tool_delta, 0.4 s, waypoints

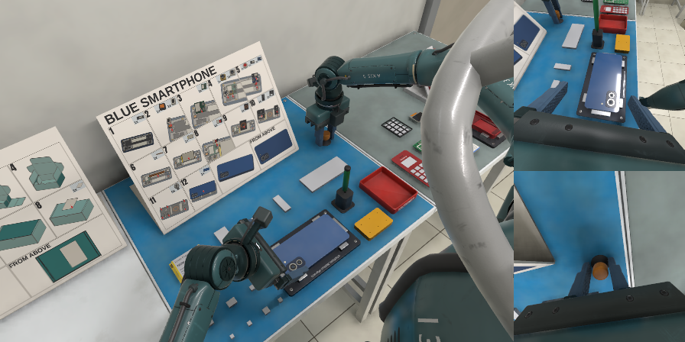R 141 707 740, 0 100 0, 81 0 59, 32. L 7 640 367, 53 67 52, 58 17 -80, 110. Base. Camera 1525, -5 75 66, 100 7 0

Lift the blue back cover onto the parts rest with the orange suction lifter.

R500500500500500500468 B500500500
